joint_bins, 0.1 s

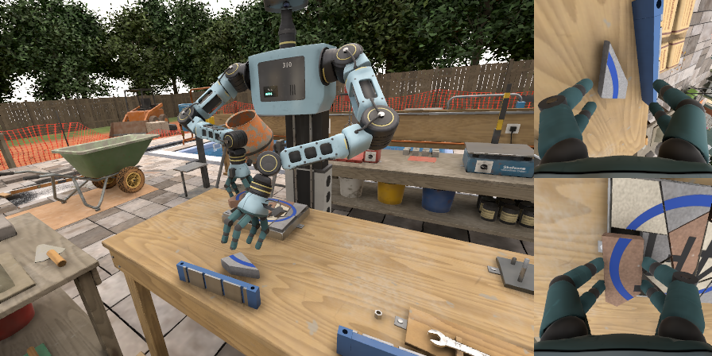R joints 44 42 -91 122 43 -82 -13, 283 -107 84, 1 0 -100, -11 99 0, 43, tips 18 -30 130, 19 30 131, -19 32 131, -19 -32 131. L joints 41 33 -71 91 -152 57 54, 534 105 86, 48 -14 -86, 86 -11 50, 78, tips 18 47 131, 19 -47 131, -19 -48 131, -19 47 131. Torso joints 839. Base. Camera 943 489 458, -77 -54 -33, -55 83 -7

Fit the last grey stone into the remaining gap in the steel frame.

128 128 128 128 128 128 128 66 128 128 128 128 128 128 128 128 128 128 128 128 128 128 128 128 128 128 128 179 128 128 128 128 128 128 128 128 128 128 128 128 128 128 128 128
